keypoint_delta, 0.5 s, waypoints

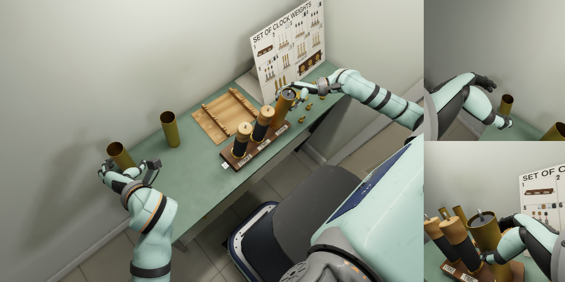R 271 698 510, -64 50 -58, -68 0 74, 46, tips 12 11 104, 20 70 105, 5 69 105. L -196 562 224, -2 64 77, 100 -1 3, 66, tips 13 0 104, 20 -79 105, 5 -79 105. Base. Camera 866, 2 89 46, 100 -2 0

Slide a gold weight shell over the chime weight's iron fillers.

R499500500509499491492499509t500492500i500506500m500507500 L480582590572479471571491528t500500500i500500500m500500500 B500500500
